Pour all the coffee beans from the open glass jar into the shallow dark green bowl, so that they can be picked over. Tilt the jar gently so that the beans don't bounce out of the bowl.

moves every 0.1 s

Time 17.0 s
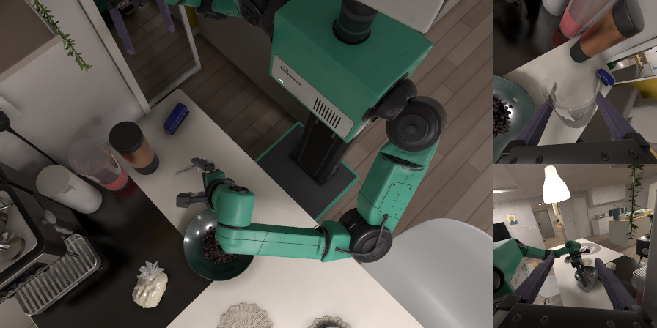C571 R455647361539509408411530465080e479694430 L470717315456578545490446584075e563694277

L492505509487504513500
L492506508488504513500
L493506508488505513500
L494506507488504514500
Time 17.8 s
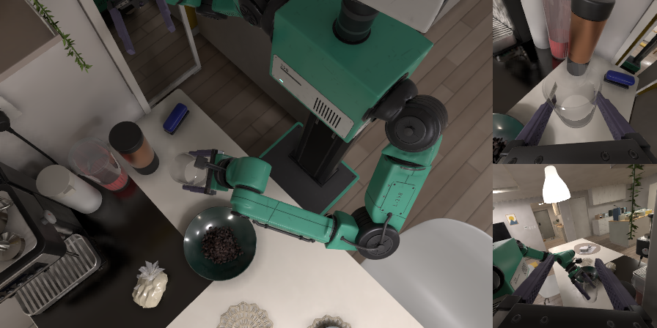C571 R455647361539509408411530465080e479694430 L463724321431568524516482597075e569698279

L496509503489504514500
L498513502490504513500
L499515502492503511500
L500516502495502507500
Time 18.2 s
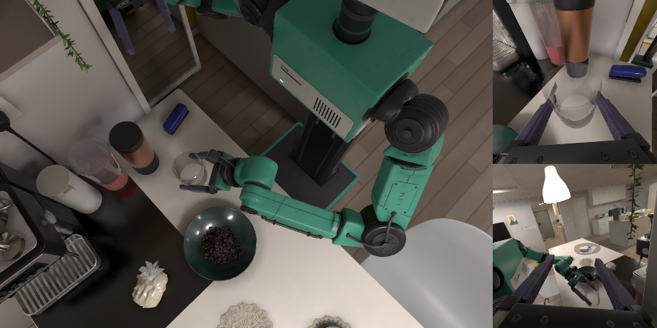C571 R455647361539509408411530465080e479694430 L461730322421558519523499597075e574701281

L501514501
L501510500500500500500
L501505500
hold
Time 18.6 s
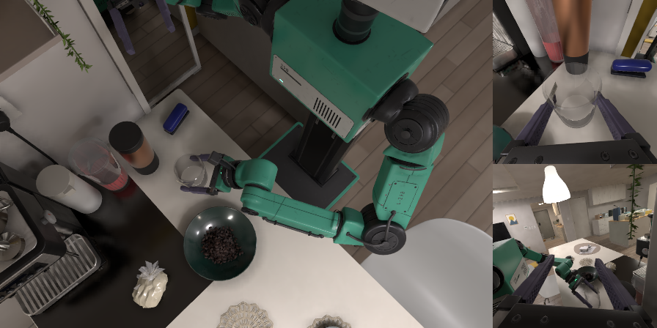C571 R455647361539509408411530465080e479694430 L461734322421557519523500597075e575702282

hold
hold
L502499500500500500510
hold
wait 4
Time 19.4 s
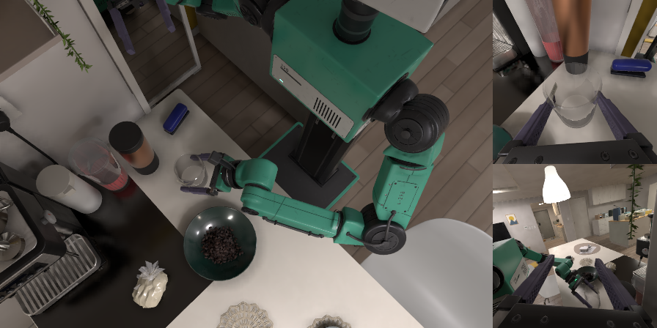C571 R455647361539509408411530465080e479694430 L461734323421558519523500597080e575702282

hold
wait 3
L505496499
L510492498
L515487497
